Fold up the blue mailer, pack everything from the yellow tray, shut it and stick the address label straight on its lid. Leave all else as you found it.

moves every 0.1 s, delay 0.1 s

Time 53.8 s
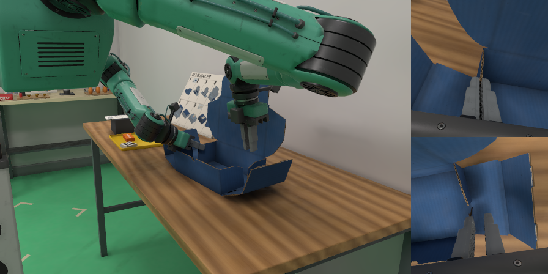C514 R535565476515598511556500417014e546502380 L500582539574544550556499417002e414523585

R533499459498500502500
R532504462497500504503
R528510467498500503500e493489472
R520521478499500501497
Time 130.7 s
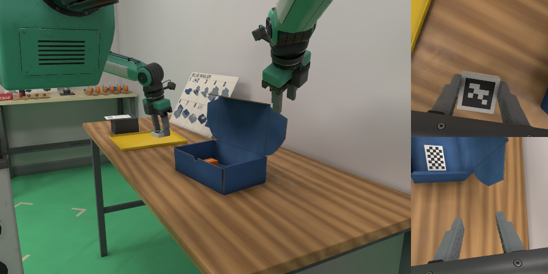C514 R548532460513579560571450550044e532462339 L465576561515598514565500424049e374502599

L538490465500504500500e552514494
L537491464500504500500e552514490
L535493463500503500500e551515486
L534495462500502499500e550514483
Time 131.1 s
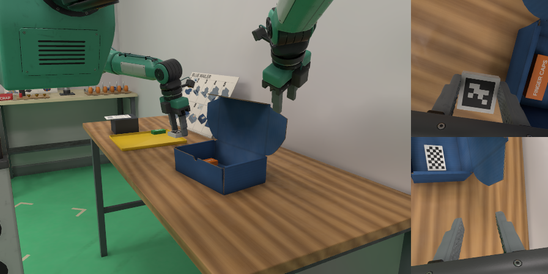C514 R548532460513579560571450550044e532462339 L482572545516598513561501420049e397509596

L533496461e550514479
L532497461e548512477
L533497459e548511474
L532498459e546509472
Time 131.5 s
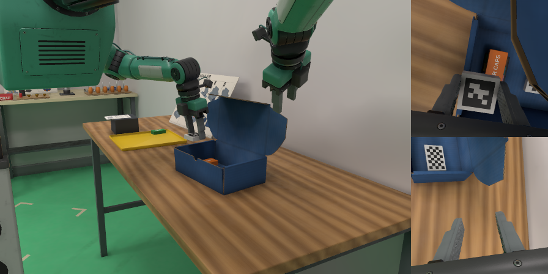C514 R548532460513579560571450550044e532462338 L497571528516598513560500420049e418515588

L532498460500501500500
L531497460
L531499461
L527511467
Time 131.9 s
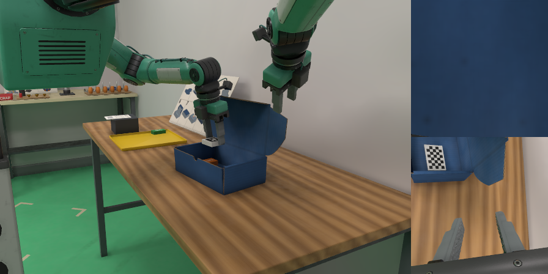C514 R548532460513579560571450550044e532462338 L511570510516598513559501419049e437518574

L521525475e520509474
L512537487
L504544497
L499538502
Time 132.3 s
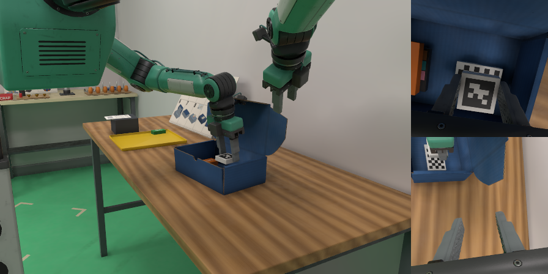C514 R548532460513579560571450550044e532462339 L520585501516598513559501419049e446525561

L498527502
L498514501500501499500
hold
hold
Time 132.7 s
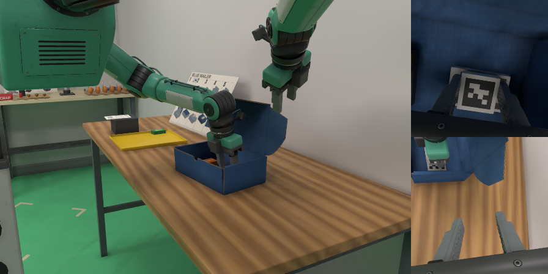C514 R548532460513579560571450550044e532462339 L520593501517598513559500419049e444528560

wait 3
L499499501
hold
L499499501
hold
hold
L499499500500500500514
L499499500500500500510
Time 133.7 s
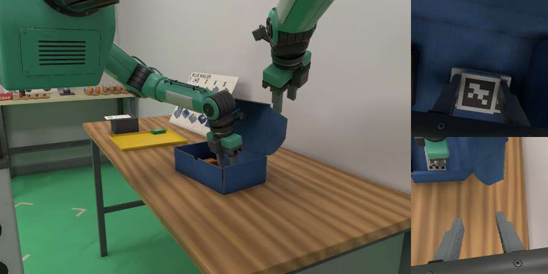C514 R548532460513579560571450550044e532462339 L520593502517598512558500419049e444528560

hold
hold
L498495500
L497476499e505490505
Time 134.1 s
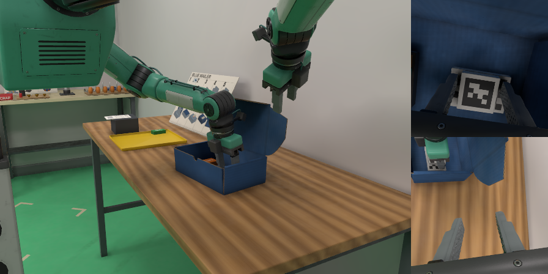C514 R548532460513579560571450550044e532462339 L520593502516598512558500419059e444528560

L495456500e507482511
L490451506500501500500e501481516
L483459515500502500500e492484522
L474476528500504500500e478487530
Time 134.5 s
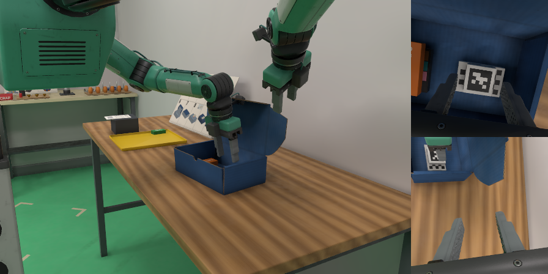C514 R548532460513579560571450550044e532462339 L518578502517598512558500418059e445522565

L468491539500506501500e466490536
L466498544500507501500e459490536
L466499544500507500500e456489534
L466499542500507500500e454487532
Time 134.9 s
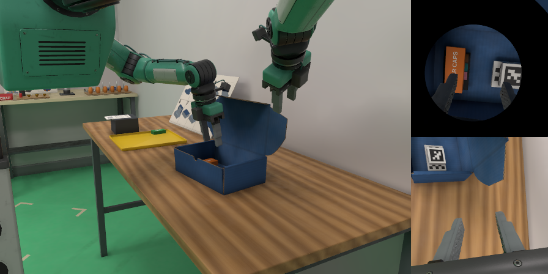C514 R548531460513579560571450550044e532462338 L504572520518598511550500413059e426516583

L465499542500507501500e452485529
L465498543500507501500e451483526
L466499543500507500500e449482523
L465499543500507500500e448480520
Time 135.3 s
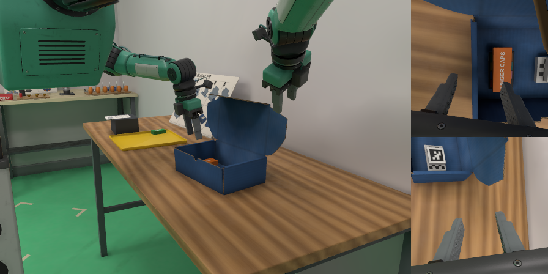C514 R548532460513579560571450550044e532462338 L491571536519598509541500409059e410510592

L466499543500508500500
L467499544500509500500
L469500544500509501505
L473501546500512501500
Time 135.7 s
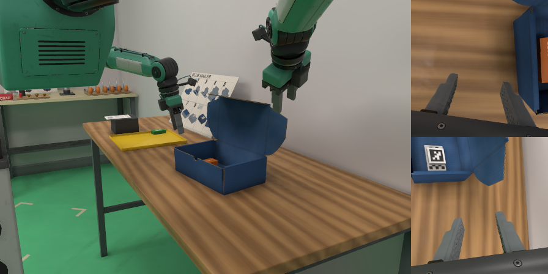C514 R548532460513579560571450550044e532462338 L477571555520598507530500405059e387501600

L478502547500515500500
L482502548500517500500
L484502548500518500500
L486503548500518500500e482485500
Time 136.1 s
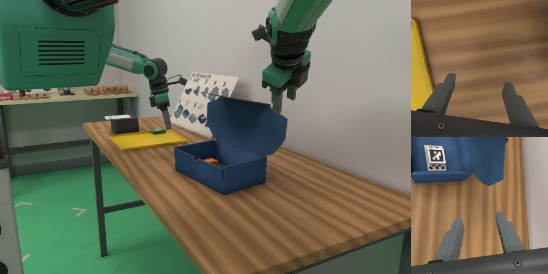C514 R548531460513579560571450550044e532462338 L467572576521598502509500400064e369493601

L487503547500518500504e487487500
L487503547500519500500
L486503547500519500500
L486503547500519500500
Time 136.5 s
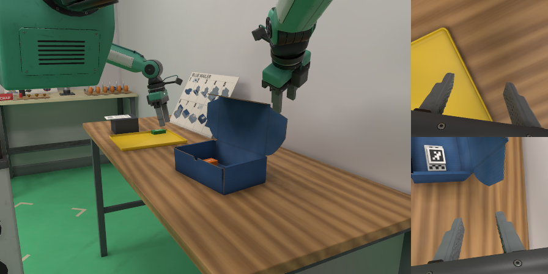C514 R548531460513579560571450550044e532462339 L461574597520598496481500402068e362487601

L486503547500519500505
L486503547500519500500
L486503546501519500500
L487502546501519500500
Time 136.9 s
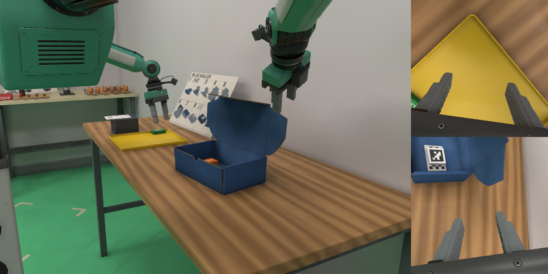C514 R548531460513579560571450550044e532462339 L456576618518598490454499411073e361487600

L487502546500519500504e517505503
L487503547500519500500e521505503
L487503547501519500500
L486503547501519500500
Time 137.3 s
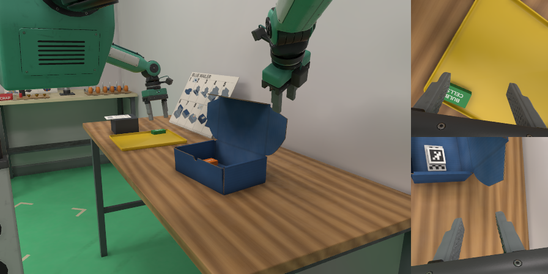C514 R548531460513579560571450550044e532462338 L450577639515598485431500427077e367489601

L487502544501517500500
L492501527501511500500
L498500508501504500505
hold
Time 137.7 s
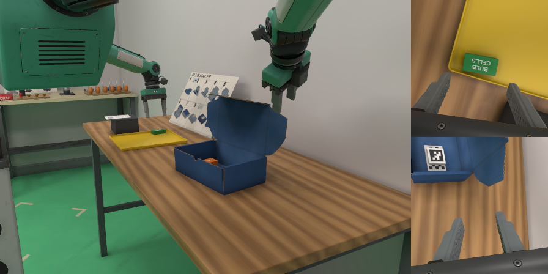C514 R548532460513579560571450550044e532462338 L445579656512598482416500446077e378493602

L499498498
L499498499500500500497
hold
hold
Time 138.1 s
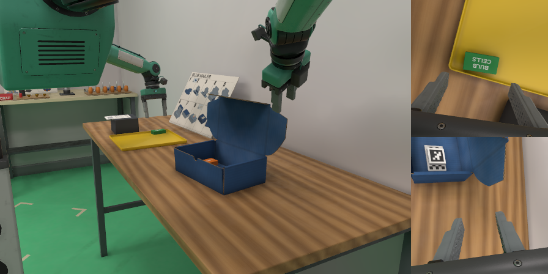C514 R548531460513579560571450550044e532462338 L445579656512598482416500446079e378493602

hold
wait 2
L499499499
L499499498
L499499497
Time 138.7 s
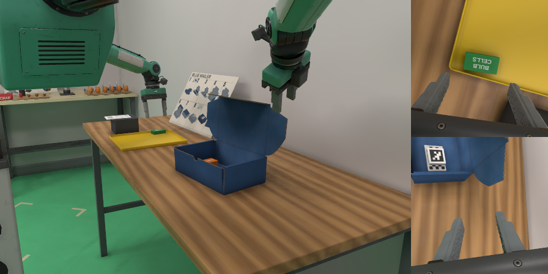C514 R548531460513579560571450550044e532462338 L445579656512598482416500446079e378493602

hold
hold
L500499499
hold
L501510496
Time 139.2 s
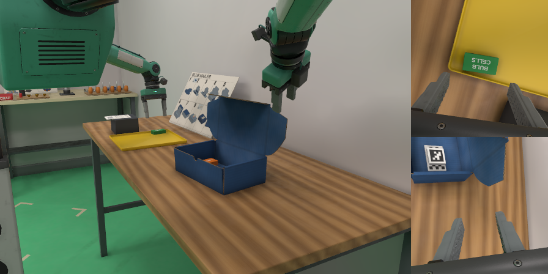C514 R548531460513579560571450550044e532462338 L445579656512598482416500446079e378493602

L504531491
L506541488501499500500
L506535489e514515496
L503521493
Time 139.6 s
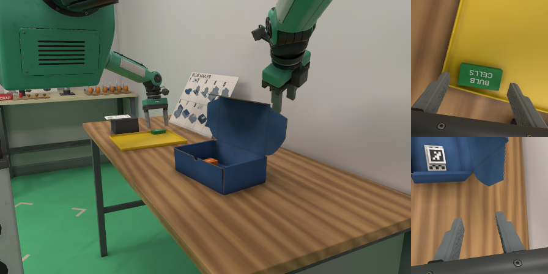C514 R548532460513579560571450550044e532462338 L448594652512598483417500445079e382499600

L501508496
hold
hold
L499498499500500500475
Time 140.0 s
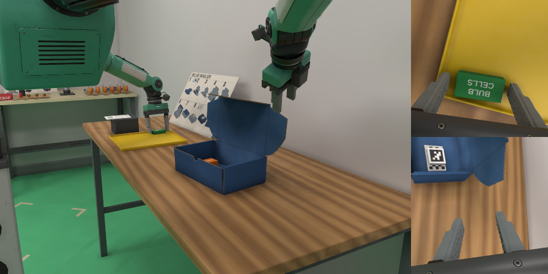C514 R548531460513579560571450550044e532462338 L448596651512598483416501445079e383500600

hold
hold
hold
L499493499
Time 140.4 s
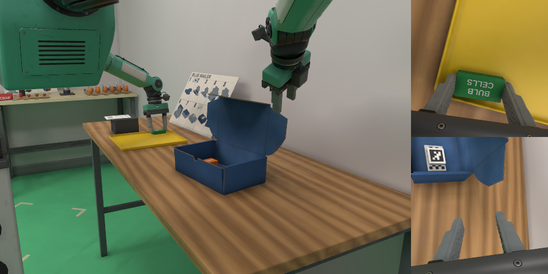C514 R548531460513579560571450550044e532462338 L448596651512598483416500445061e383500600

L499483499
L499475499500500500490
L500472499
L500478499
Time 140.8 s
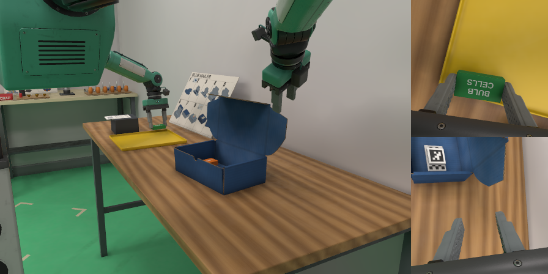C514 R548531460513579560571450550044e532462338 L448589651512598483416500445061e380497601

L500489499
hold
hold
hold
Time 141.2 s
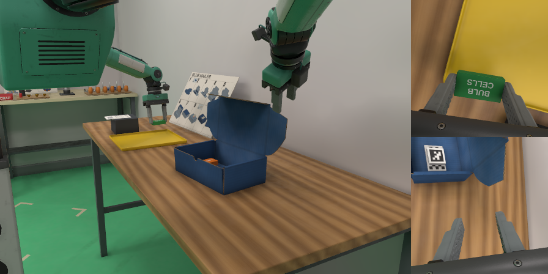C514 R548532460513579560571450550044e532462338 L448585651512598483416500445061e378495601

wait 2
L505496479500492500500
L511494460500484500500
L513492452500481500500e478488500
L514492452500481500500
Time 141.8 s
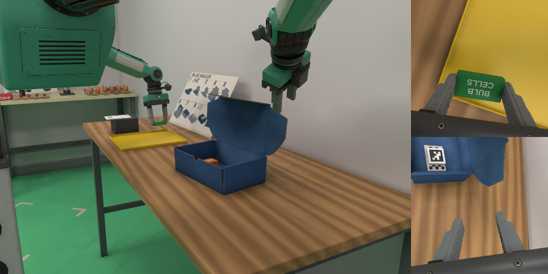C514 R548531460513579560571450550044e532462338 L451583641514598485426500433061e370491601

L515493452500481500500
L514494453500481500500
L514493453500481499500
L513492454499481499500
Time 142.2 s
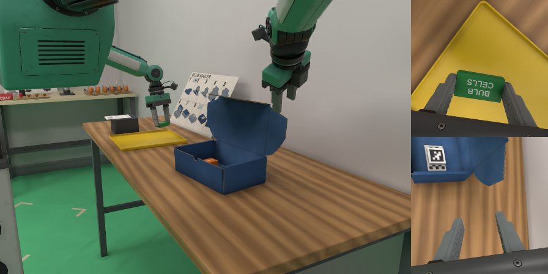C514 R548532460513579560571450550044e532462338 L457581623517598490445501416061e366489601

L514493452499481500500
L514493453500481500500e506501501
L514493453500481500500e509500502
L514493454500481500500
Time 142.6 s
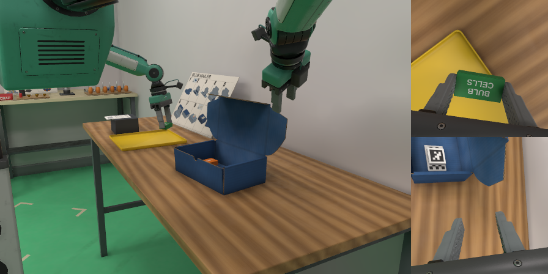C514 R548531460513579560571450550044e532462339 L464578600520598496474501403061e366489601

L514493453500481500500
L514493454500480500500
L514493453500480500500
L514493453500481500500
